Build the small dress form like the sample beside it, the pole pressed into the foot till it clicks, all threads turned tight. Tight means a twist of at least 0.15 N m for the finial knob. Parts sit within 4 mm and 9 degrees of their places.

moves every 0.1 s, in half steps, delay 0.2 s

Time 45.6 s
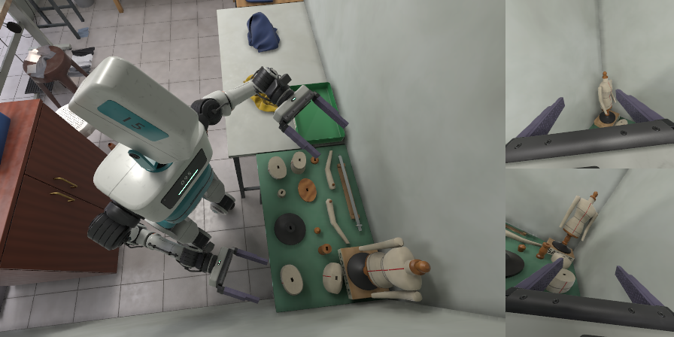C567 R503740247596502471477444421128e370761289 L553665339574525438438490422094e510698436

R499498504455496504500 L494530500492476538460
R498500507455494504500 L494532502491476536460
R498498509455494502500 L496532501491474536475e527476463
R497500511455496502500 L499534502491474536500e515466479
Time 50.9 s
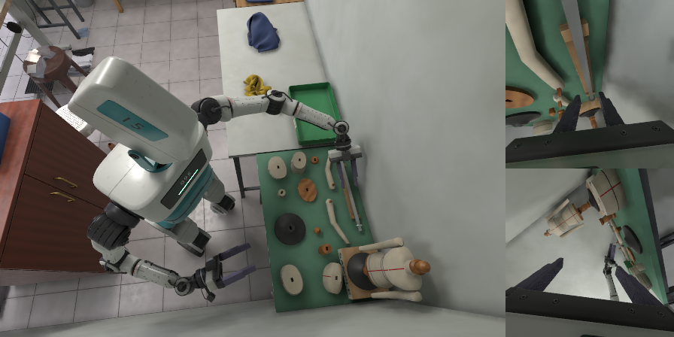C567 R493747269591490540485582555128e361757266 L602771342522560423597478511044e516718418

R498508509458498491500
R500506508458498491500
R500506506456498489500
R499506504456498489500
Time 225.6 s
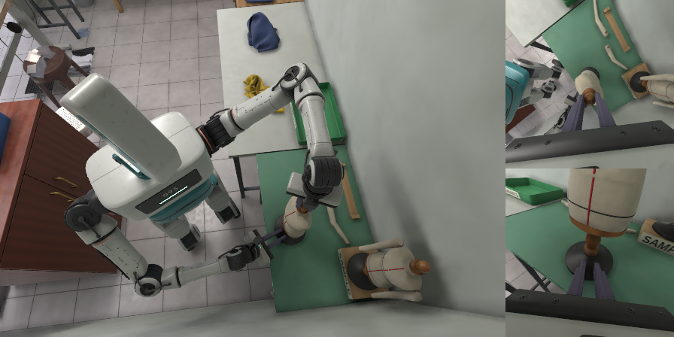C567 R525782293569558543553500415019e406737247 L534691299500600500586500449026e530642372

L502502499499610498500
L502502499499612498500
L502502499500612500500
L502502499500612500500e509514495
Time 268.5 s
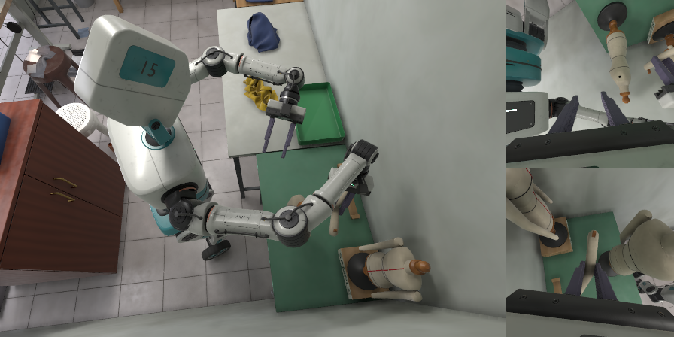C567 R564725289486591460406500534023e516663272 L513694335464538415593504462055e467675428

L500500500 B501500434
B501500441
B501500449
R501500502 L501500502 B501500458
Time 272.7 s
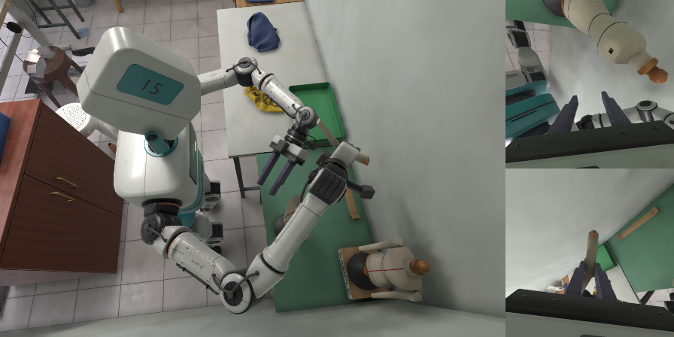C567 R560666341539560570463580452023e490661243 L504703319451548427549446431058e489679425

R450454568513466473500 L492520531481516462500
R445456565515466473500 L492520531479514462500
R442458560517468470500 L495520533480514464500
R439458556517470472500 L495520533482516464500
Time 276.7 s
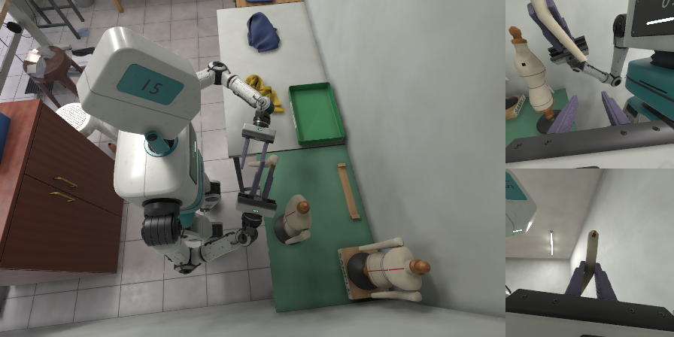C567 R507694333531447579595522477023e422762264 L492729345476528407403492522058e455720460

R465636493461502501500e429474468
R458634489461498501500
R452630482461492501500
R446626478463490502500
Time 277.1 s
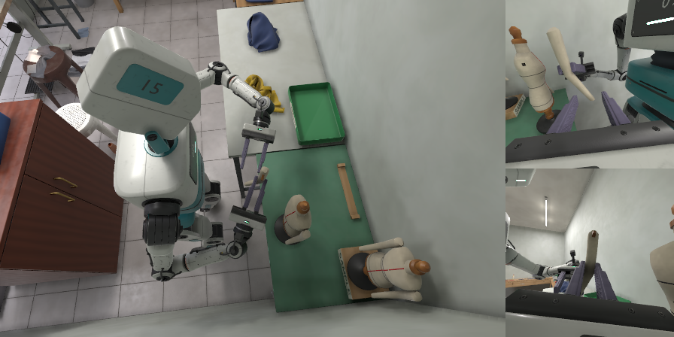C567 R498724330532472590595514470023e405757257 L492729345476528407403492522058e455719460

R441624473463486502500
R440612471465484501500
R462568482478490502500
hold
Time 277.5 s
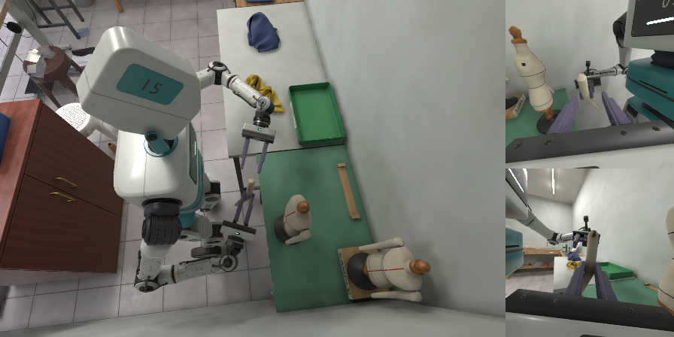C567 R486749324523496597597508477023e397749247 L492729345476528407403492522058e455720460

L500500500
R500498500
R500500500
L499500496
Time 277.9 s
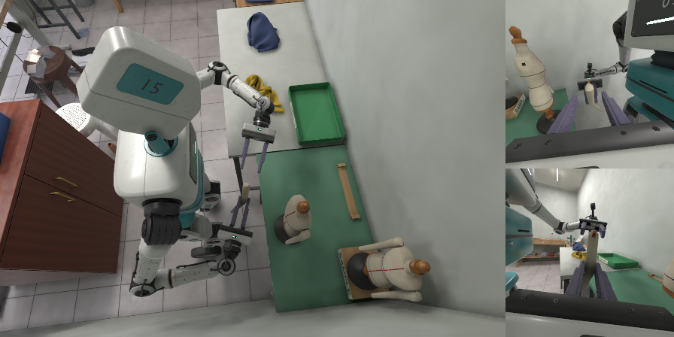C567 R485750324523498597597508477023e396748246 L492729345476528407403492522058e455720460

L493506475
L486514450
L483516440
L484516444
L487514454
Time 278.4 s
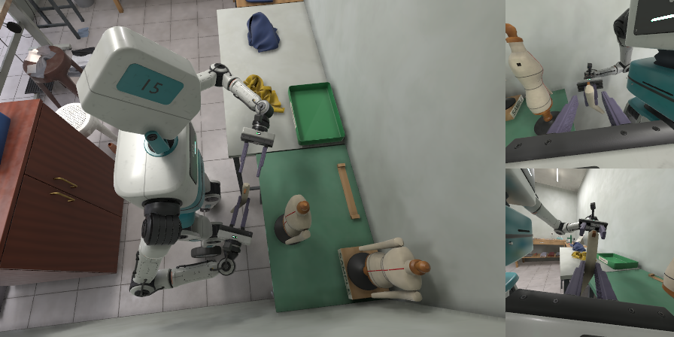C567 R485750324523498597597508477023e396748246 L490731338476528407403492523058e458722456

L490510465
L497506480500500500500
hold
hold
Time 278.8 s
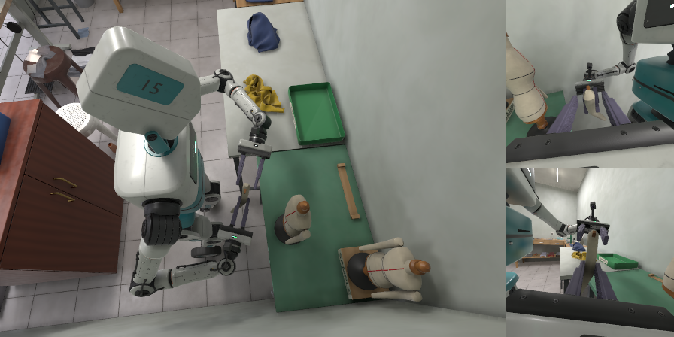C567 R485749324523498597597508477023e396748246 L487734328476528407403492523058e461724452

L501500502500500500460
L500498500500500500460
L500500500500500500460
hold
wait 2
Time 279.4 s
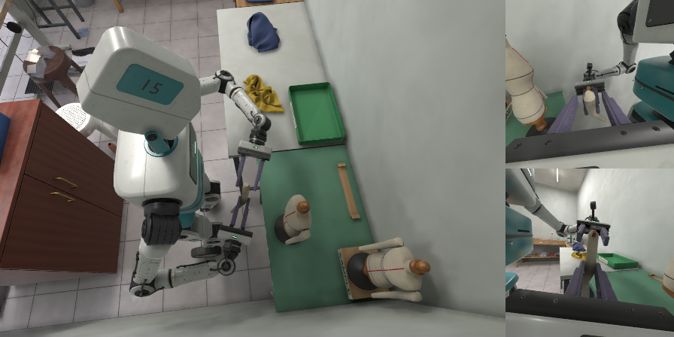C567 R485749324523498597597508477023e396748246 L487734328476527407403492523058e461725452

hold
L500500500500500500460
L500500500500500500470
hold
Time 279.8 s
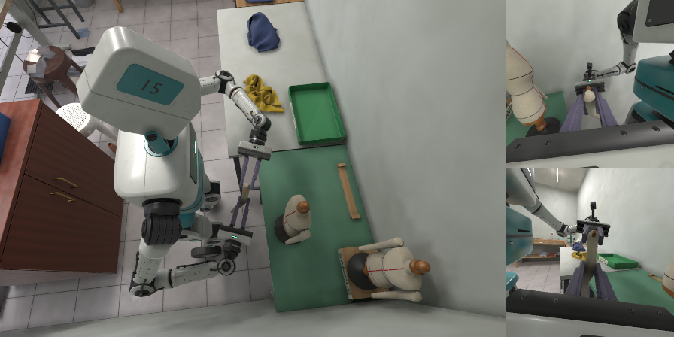C567 R485749324523498597597508477023e396748246 L487734328476527407403492523026e461725452

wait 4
R502500499500500500532
hold
R500500500
hold
hold
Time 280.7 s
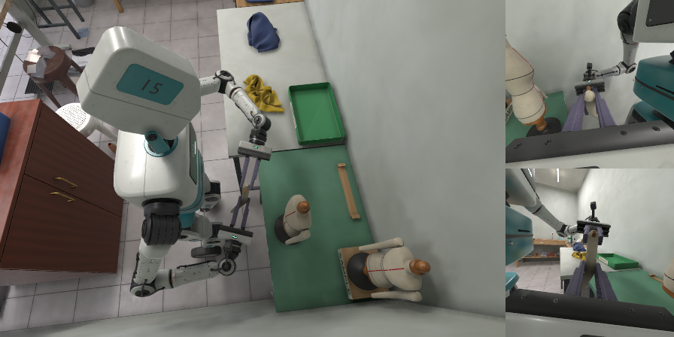C567 R486749324523498597597508478023e396748246 L487734328476527407403492523026e461725452

hold
hold
hold
R495500483
R489502451
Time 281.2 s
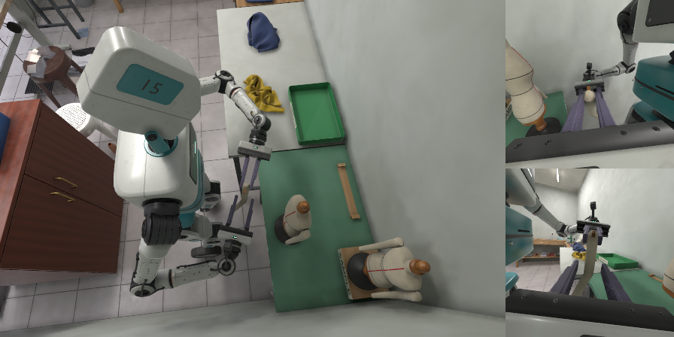C567 R486749324523498597597508477055e396748246 L487734328476528407403492523026e461725452

R482502428
R481502422
R485500440 L522488498506494498500
R494500471 L563470495517486495500
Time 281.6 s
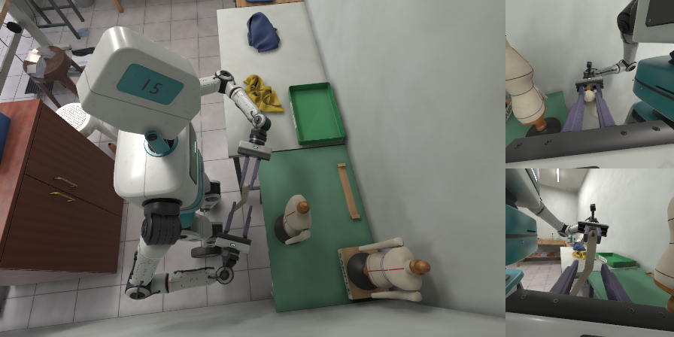C567 R483750313523498597597508477055e392743243 L487734328476527407403492523026e461725452

L591456491526480495500
L597452492528476494500
L598454494527476493500e554412479
L598452494526476491500
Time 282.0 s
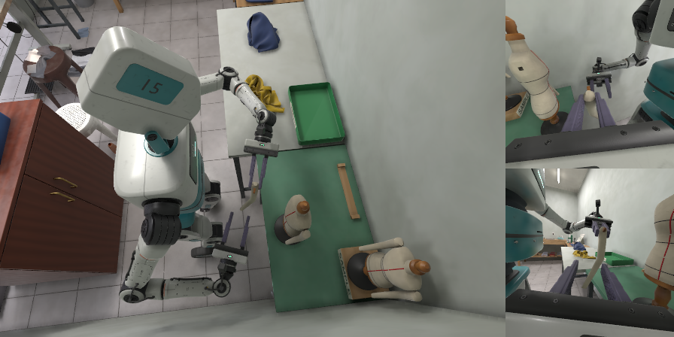C567 R482750307523498597597508477055e392742242 L502727327487541410401492511026e472712449

L598452494527476493500
L598452496527476493500
L576462498521480492500
L535482499
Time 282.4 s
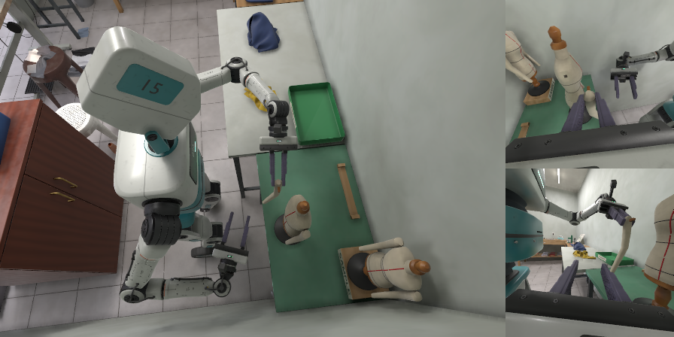C567 R482750307523498597597508477055e392742242 L523716326504559419400497493026e483693441

hold
L498500501500500500500
hold
hold
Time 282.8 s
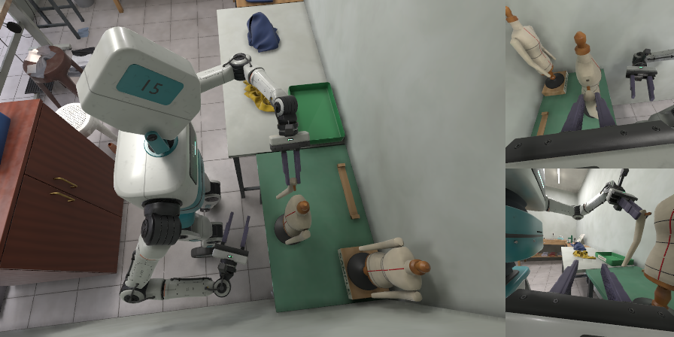C567 R482750307523498597597508477055e392742242 L530713326512564424401501486026e484689438

L500502500
L501502498
L503502481
L503502466500498500500
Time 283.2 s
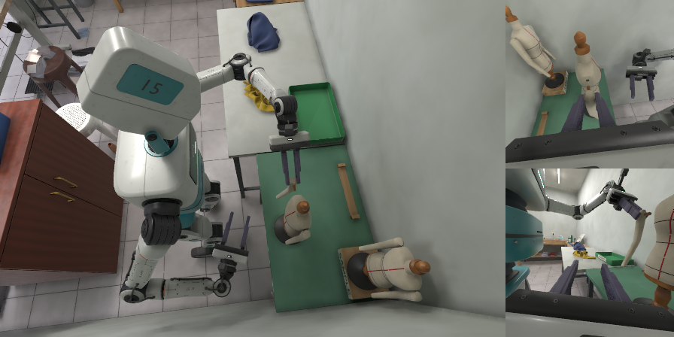C567 R482750307523498597597508477055e392742242 L530713325511564424401501486026e484689438

L505502467
L504500478
L503500489
hold
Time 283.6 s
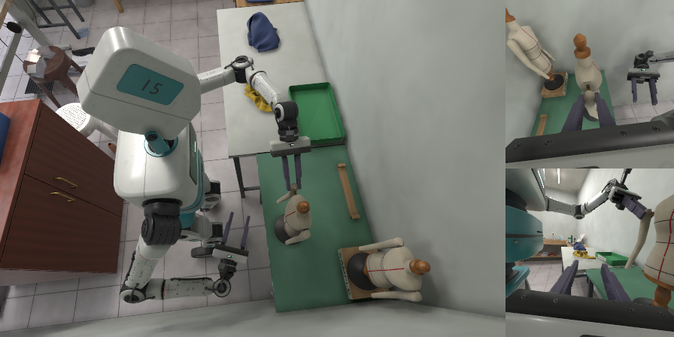C567 R481750307523498597597508477055e392742242 L531713320512564424401501485026e486688433

L500502494
hold
hold
L498502509
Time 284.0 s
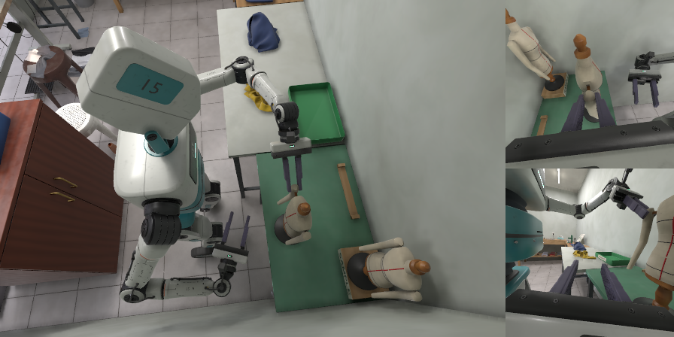C567 R481750307523498597597508477055e392742242 L531713319512564424401501485026e487688433

L496502522
L495500528498500501500
L496500530
L497500519
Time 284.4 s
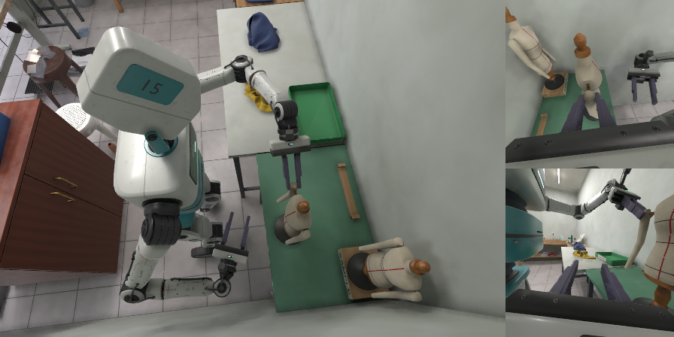C567 R482750307523498597597508477055e392742242 L530713324512564424401500485026e485689437

hold
hold
hold
L503498482
L507498467502498501500
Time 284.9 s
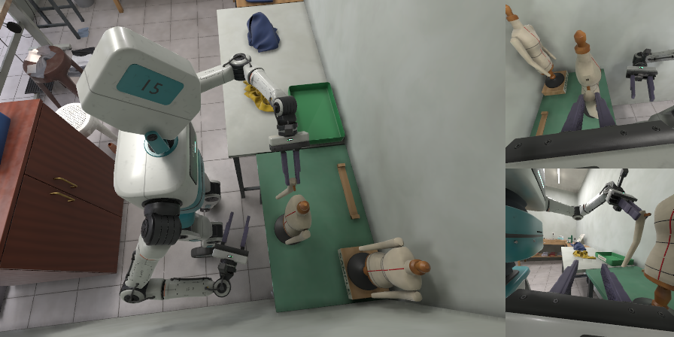C567 R482750307523498597597508477055e392742242 L530713325512564424401500485026e484689439

L507500465
L504498476
L501498489
L500500492
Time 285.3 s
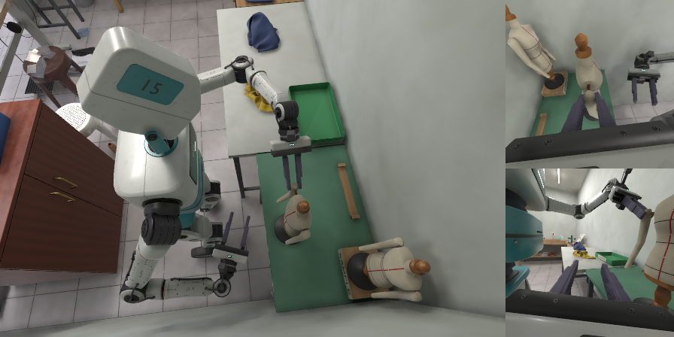C567 R482750307523498597597508477055e392742242 L531713320512565425401500484026e487688433

L500500494498500499500
hold
hold
hold
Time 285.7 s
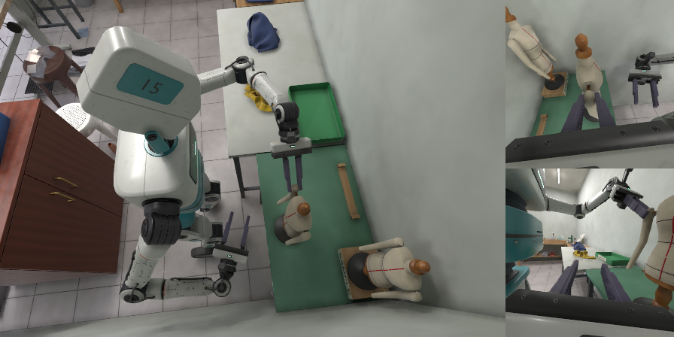C567 R482750307523498597597508477055e392742242 L531713319513564425401500484026e487688433

L498500507
L496500522
L495498528
L494500531
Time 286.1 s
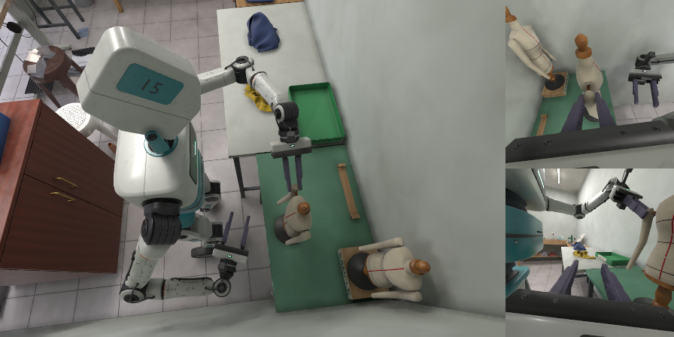C567 R482750307523498597597508477055e392742242 L531713321512564425401500484026e486688435

L495500520
hold
hold
hold
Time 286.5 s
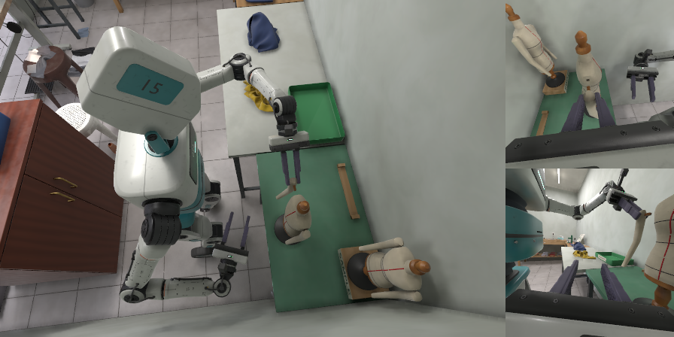C567 R482750307523498597597508477055e392742242 L530713326513564424401500484026e484689439

L503502482
L507504465502500501500
L506504463
L503500474
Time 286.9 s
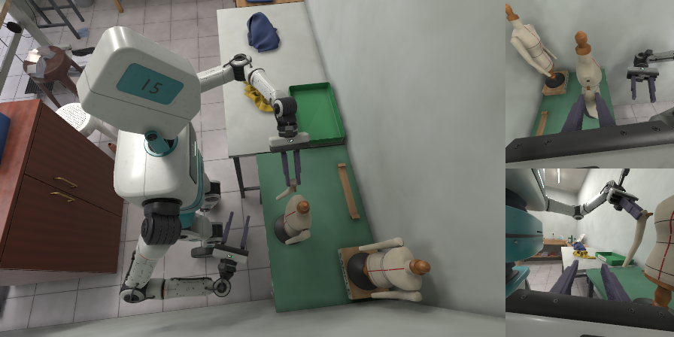C567 R482750307523498597597508477055e392742242 L531714321512565425401500484026e486689435

L501500487
hold
hold
L501502496
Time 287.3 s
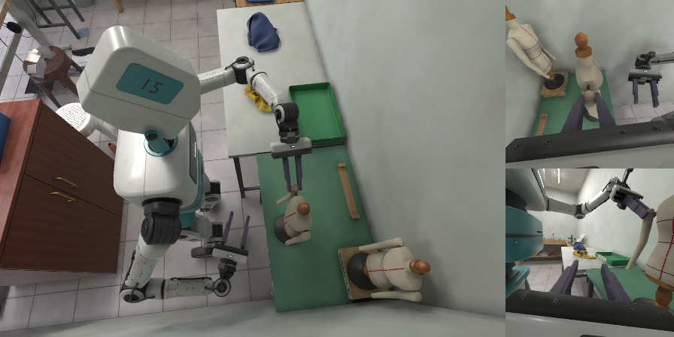C567 R482750307523498597597508477055e392742242 L531713319512565425401500484026e487688433

L499502498
L498502509
L496502522
L495498528498500499500
L496498530
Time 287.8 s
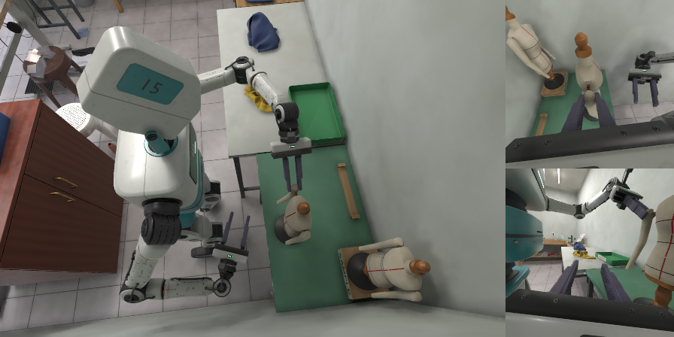C567 R482750307523498597597508477055e392742242 L531714321512565425401500484026e486688435

L497500519
hold
hold
hold
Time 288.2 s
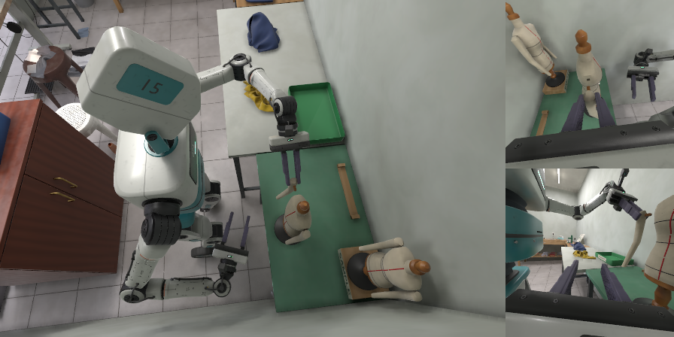C567 R482750307523498597597508477055e392742242 L530714326512565425401500484026e484689438

L503498482
L505496465
L504498463
L504498476
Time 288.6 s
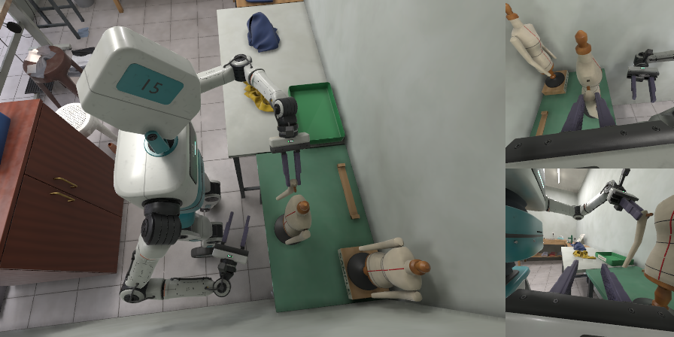C567 R482750307523498597597508477055e392742242 L531713322512565425401500484026e486689435

L501500489
L500500492
hold
hold
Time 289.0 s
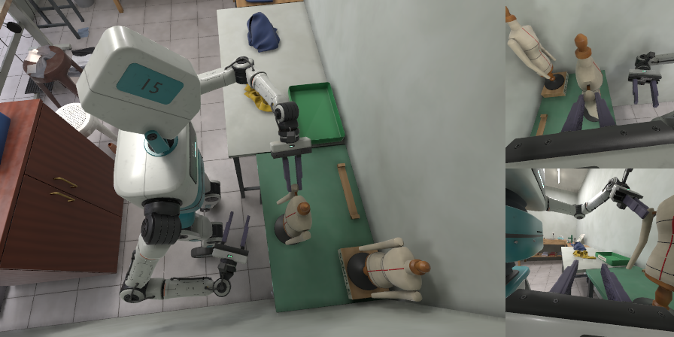C567 R482750307523498597597508477055e392742242 L531713319512565425401500484026e487688433

L498502509
L496502522
L495498528
L496500532
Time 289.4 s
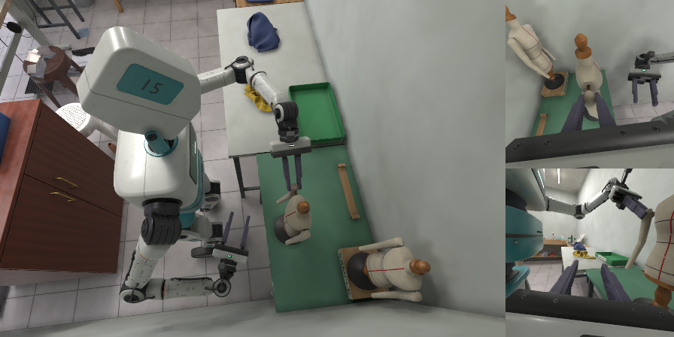C567 R482750307523498597597508477055e392742242 L531713321512565425401500484026e486689435

L497500519
hold
L500500500
hold
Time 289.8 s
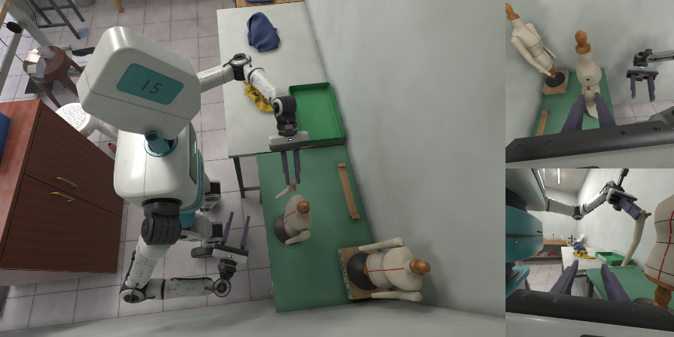C567 R482750307523498597597508477055e392742242 L530713326512565425401500484026e484689438

L501500498
L503502482502500499500
L505504465e513488473
L505504465
L504502476500498500500
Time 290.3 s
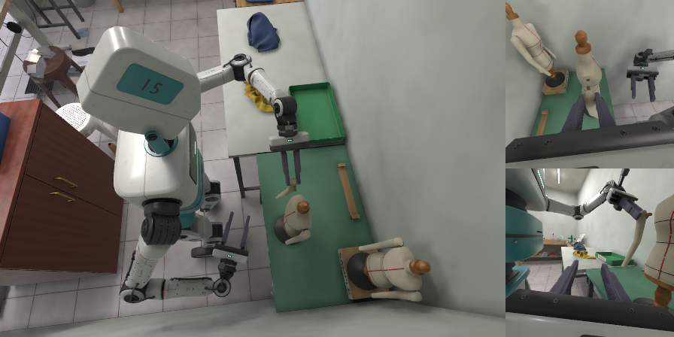C567 R482750307523498597597508477055e392742242 L531713323512565425401500484026e486688435

hold
L500502492
hold
hold
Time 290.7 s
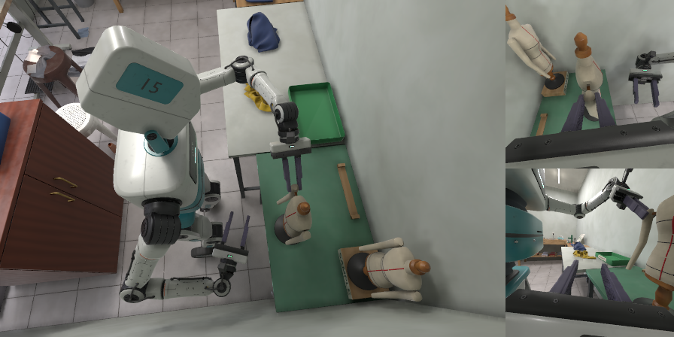C567 R481750307523498597597508477055e392742242 L531713319513565425401500483026e487687433

hold
L498504509
L496502522
L495500528
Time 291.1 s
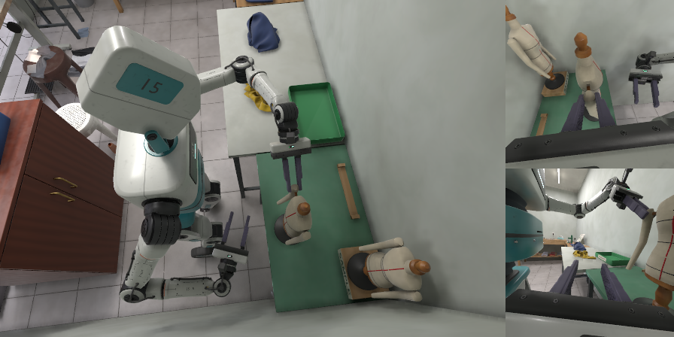C567 R482750307523498597597508477055e392742242 L531714320513565426401500483026e486687434

L496500530
L497500519
hold
hold
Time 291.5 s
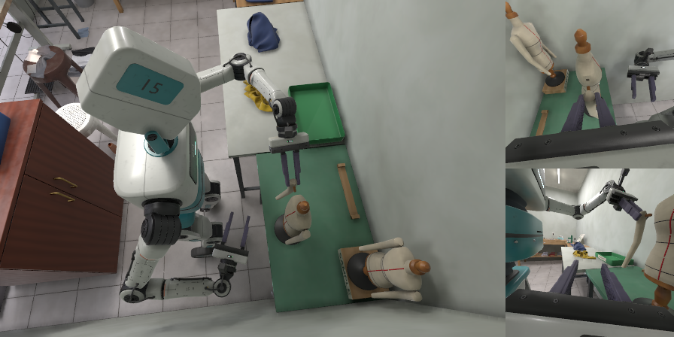C567 R482750307523498597597508477055e392742242 L530714326513565425401500483026e484688438

hold
L502494483
L505490465498502501500
L505494465
L504498476
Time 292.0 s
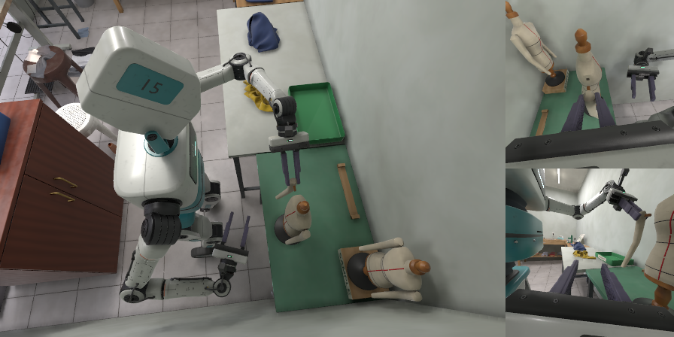C567 R482750307523498597597508477055e392742242 L530713323513565425401500484026e486688435

L501498489
hold
hold
hold
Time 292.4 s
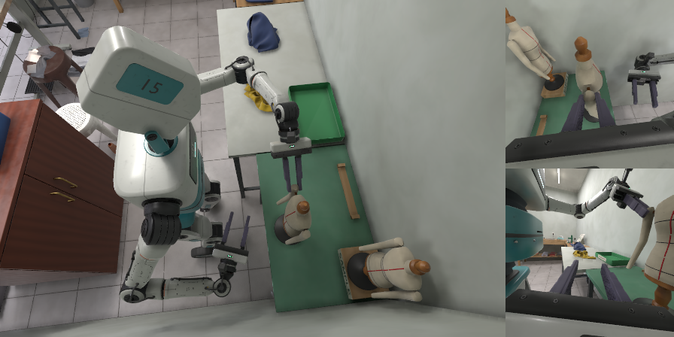C567 R482750307523498597597508477055e392742242 L531712319512565425401500484026e487687433

L501500489
L503500481
L504500484
L500500494
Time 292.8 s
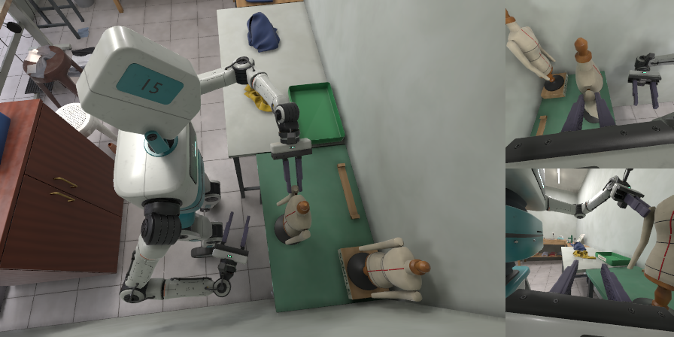C567 R482750307523498597597508477055e392742242 L532712317512565425401500484026e488687431

hold
hold
L500500500500500500532
hold
hold
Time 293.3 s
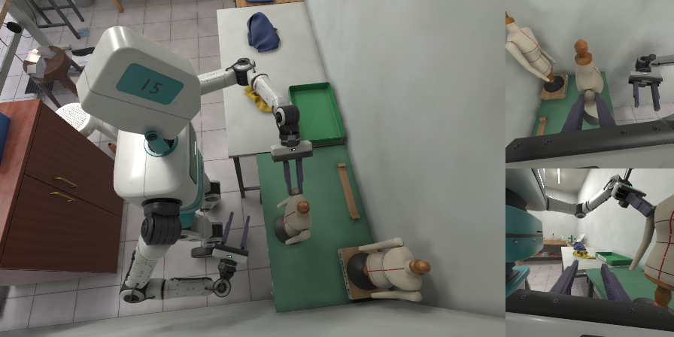C567 R482750307523498597597508477055e392742242 L532712316512565425401500484026e488687430

hold
hold
hold
L499498504
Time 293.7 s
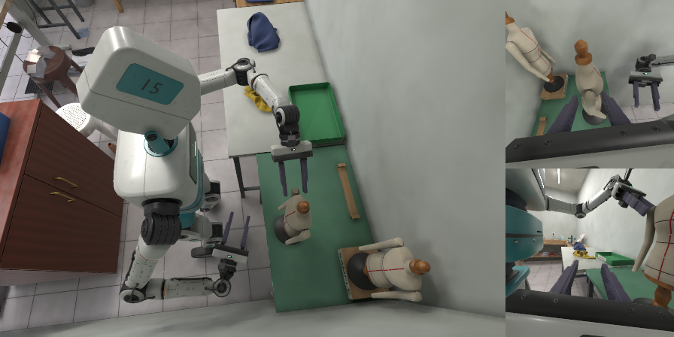C567 R482750307523498597597508477055e392742242 L532712316512565425401500484058e488687430

L498482521
L495464541
L492454554
L491450558
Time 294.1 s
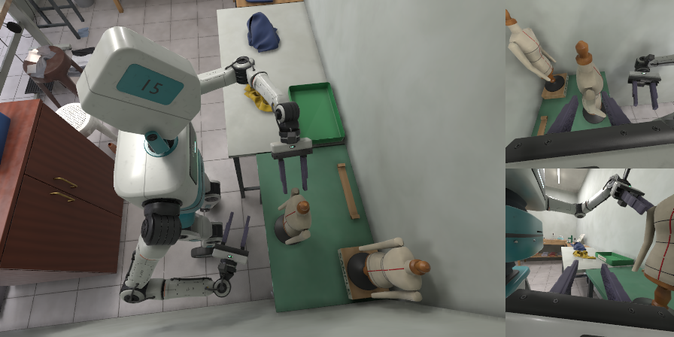C567 R482750307523498597597508477055e392742242 L531709320512565425401500484058e486686434

L489448559
L491450557
L494468537
hold
